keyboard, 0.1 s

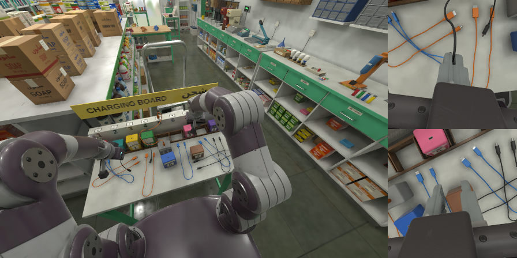R 9 542 516, -1 94 35, 100 0 4, 26. L -360 565 325, -8 92 38, 99 10 -3, 3. Base. Camera 772, 0 74 67, 100 0 0

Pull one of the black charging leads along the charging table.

L> d1 r15 s2 i2 q2 x3
